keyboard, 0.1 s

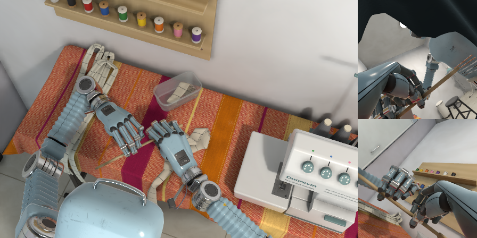R -58 1220 622, -42 71 57, -37 -71 60, 7, tips 16 73 127, 25 96 127, 7 96 127, -11 94 123, -28 96 106. L -136 1215 576, 42 72 -55, -43 69 58, 4, tips 16 -75 126, 25 -94 127, 7 -96 127, -11 -95 123, -27 -93 106. Camera 1330, 1 87 49, 100 -1 0

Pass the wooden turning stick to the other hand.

R> x2 L> x4
